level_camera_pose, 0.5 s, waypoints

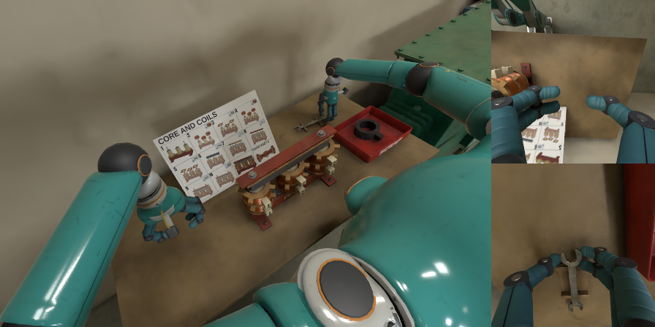R 259 722 820, -6 100 -2, 31 0 -95, 28, tips 0 -28 146, 12 19 145, -12 17 144. L -226 472 207, 0 100 -2, -86 -1 -51, 34, tips 0 26 129, 12 -25 131, -12 -25 130. Base. Camera 755, -12 77 63, 99 16 0
R565681455494600498531500405028t500500500i500500500m500500500 L444618302500600498414499449034t500500500i500500500m500500500 B500500500

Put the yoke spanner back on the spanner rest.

R567656451494600498531500405089t500474500i500534502m500536503 L444618302500600498415499448034i500499500 B499500500
